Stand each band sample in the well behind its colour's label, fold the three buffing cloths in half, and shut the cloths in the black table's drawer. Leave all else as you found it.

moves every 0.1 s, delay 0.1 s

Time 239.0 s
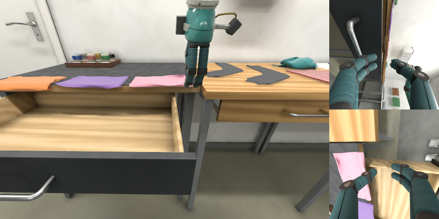C529 R519524338500596527500527404032t500475646i512524647m488524647e589469299 L430542274546505589502400504031t500525646i512476646m488476647e361483197 E500529

R501504500509500500500 L502473521496514503500
R501504500509500501500 L506472530494514504500
R501505501508500501500 L509478536494513505500
R501505501508501500500 L511486539494510505500
R501505500509501500500 L514493541492504507500
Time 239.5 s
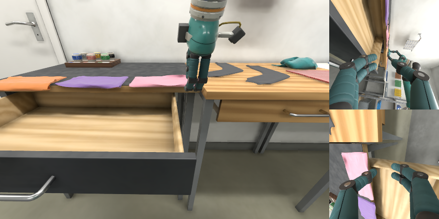C529 R520526339500591542500542409032t500475646i512524647m488524647e591471297 L433529286567515573510401511031t500525646i512476646m488476647e358458223 E500529

R500504500508500500500 L515498540492499508500
R501504500506500500500 L515500531493498507500
R501503500505500500500 L513500525494498506500
R500502501505500501500 L513500522495499505500
R500502501505500501500 L513500520495499504500
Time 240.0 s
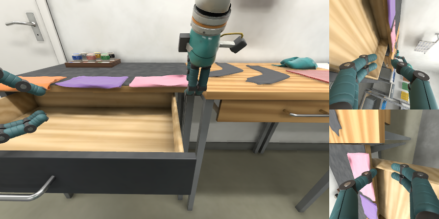C529 R520528339500584553500553416032t500475646i512524647m488524647e592473297 L441527305565532569522405524031t500525646i512476646m488476647e358463227 E500529

R501503501504500500500 L513501519495498504500
R501503501504500500500 L512502518496497504500
R500503500504500500500 L512501519496497504500
R500504501506500500500e499502500 L515501519497493503500e506513526
R500504503507500500500 L519502520497488502500e508525529
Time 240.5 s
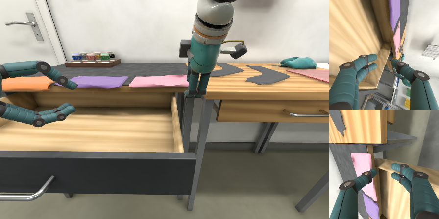C529 R521530340500580560500560420032t500475646i512524647m488524647e593475296 L448528316560542568528409532031t500525646i512476646m488476647e360466239 E500529

R500505505508500500500 L522505520497485502500
R500505506509500501500 L523506520498485502500
R501506507509501501500 L524506519498485501500
R501506508508501500500 L524506519498484501500
R500506510508500500500 L522506520498484501500
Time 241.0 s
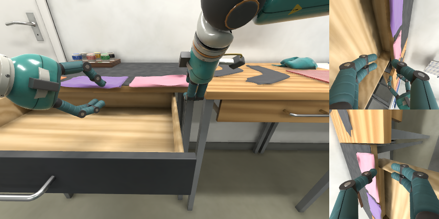C529 R521532343500569572500572431032t500475646i512524647m488524647e593479295 L460530327540547579521412542031t500525646i512476646m488476647e368485257 E500529

R500506510509500500500 L520506521498484501500
R499507509509500500500e493493505 L519506525499484501500
R499507509508500500500e485470512 L519506530499484501500
R498506509507499500500e475455516 L517506532499485500500
R500506508506500500500e466449516 L513505531500487500500
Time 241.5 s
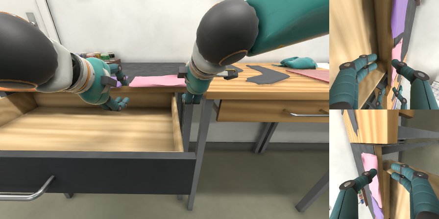C529 R521535348500557582500582443032t500475646i512524647m488524647e589476298 L470534340515550585508413549031t500525646i512476646m488476647e389504274 E500529

R503504507505501500500e469459511 L509504524500490500500
R504502506503501500500e479475505 L505501516500493500500
Re488488502 L503501508
hold
hold
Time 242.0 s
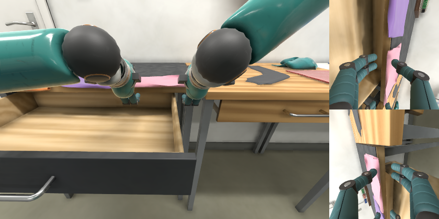C528 R520532349499550587500587450032t500475646i512524647m488524647e575454300 L473532348500550586500414550031t500525646i512476646m488476647e402504278 E500529

hold
hold
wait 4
R500500501
R500500503501500499500 L500500503
R501499505 L500500505
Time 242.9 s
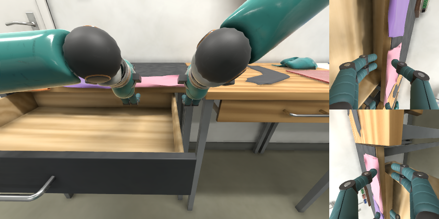C529 R521537352500550586500586450032t500475646i512524647m488524647e576458303 L475536351501550586500414550031t500525646i512476646m488476647e402509282 E500529

R501499508 L500500508
R501498511 L500500511
R501498512 L500500513
R501498513e500496500 L500500513
R501499513e499496500 L500500511
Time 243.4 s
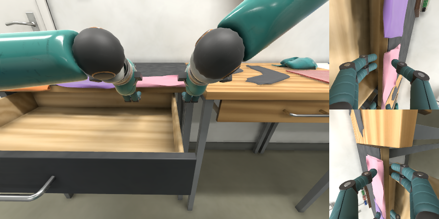C529 R522536357501550587500587450032t500475646i512524647m488524647e576458303 L475536357501550586500414550031t500525646i512476646m488476647e403508283 E500529

R501499510e500497500 L500501510
R501499507 L500500508501500500500
R501500505 L500501505
R500499503
hold
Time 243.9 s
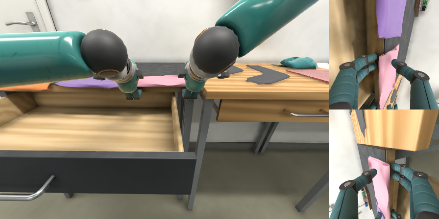C529 R523535362501550587500587450032t500475646i512524647m488524647e576457303 L475536361500550587500413550031t500525646i512476646m488476647e404507284 E500529

hold
Rt500502500i500498500m500498500 Lt500497500i500501500m500502500
Lt500492498i500505499m500506499
R500500499t500504499i500497499 L500499499t500498500i500501500m500502500
Rt500506498i500495498m500496499 Lt500490497i500508498m500508498
R500499499t500507498i500494499m500495499 L500499499t500499501i500502501m500502501
Rt500506498i500495499m500495499 L500500499t500495499i500504499m500504499
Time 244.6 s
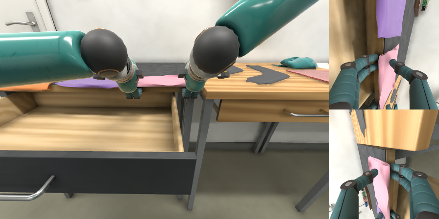C529 R522535361501550587500587450025t500479645i512521646m488521647e576457303 L475536361501550587500413550022t500520645i512479646m488480646e404507284 E500529

R500500499t500501500i500499500m500499500 L500500499t500487495i500510497m500510497
Rt500503500i500498500m500497500 Lt500502501i500500501m500499501
Lt500503501i500498501m500499501
Rt500504499i500497499m500496499 Lt500499501i500501500m500502500
R500499499t500501500i500499500m500499500 L500500499t500502502i500500501m500499501
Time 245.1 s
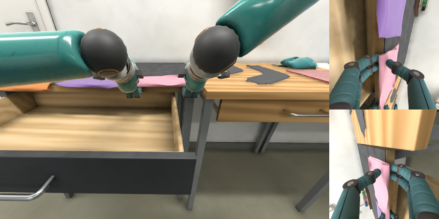C529 R522535361501550587500587450014t500485644i512517646m488516646e576457303 L475536360501550587500413550013t500515644i512484646m488485646e404507284 E500529

Rt500501500i500497500m500498500
Rt500502500m500498500 Lt500501501i500499501m500499501
Rt500503499i500497499m500497499 Lt500494498i500504499m500505499
R500500499t500504499i500497499m500496499 L500499499t500498499i500501499m500502499
Rt500501500i500498500m500498500 Lt500491497i500507498m500507498
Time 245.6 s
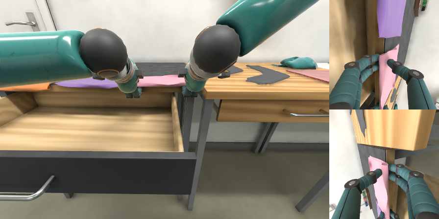C529 R522535361501550587500587450009t500488643i512514646m488513645e576457303 L475536360501550587500413550011t500514645i512485646m488486647e404507284 E500529

R500500499t500501500 L500499499t500499501i500502500m500502500
R500500499t500502500i500498500m500498500 Li500503501m500502501
Rt500503499i500497499m500497499 L500500499t500498500i500501500m500502500
Rt500504499i500496499m500496499 Lt500486494i500510496m500511496
Rt500504499i500496499m500496499 Lt500476487i500518492m500519491
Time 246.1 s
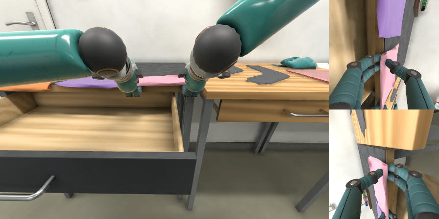C529 R522535360501550587500587450003t500491643i512511645m488510645e576457303 L475535360501550587500413550003t500510645i512489646m488490646e404507284 E500529

R500499499t500505499i500496499m500496499 Lt500475485i500520491m500520490
Rt500505498i500496499m500495499 L499501499t500476485
Rt500506497i500495498m500494498 Li500518491m500519490
Rt500507497i500494498m500493497
Rt500508497m500493497
